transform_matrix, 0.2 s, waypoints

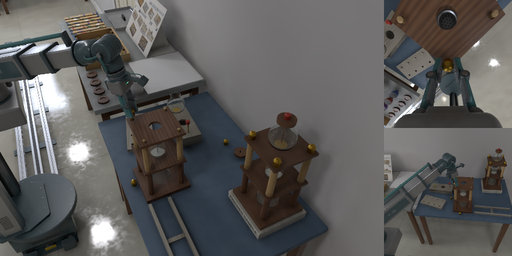R 503 -483 330, 15 -15 -98, -74 -68 0, 21. Camera 297 -1339 1011, 34 66 -67, 89 -46 -1
matrix: 0.660 -0.737 0.146 0.503 -0.721 -0.676 -0.152 -0.483 0.210 -0.005 -0.978 0.330; gripper: 0.021

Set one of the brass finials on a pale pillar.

matrix: 0.666 -0.733 0.141 0.503 -0.715 -0.681 -0.158 -0.482 0.212 0.005 -0.977 0.310; gripper: 0.013
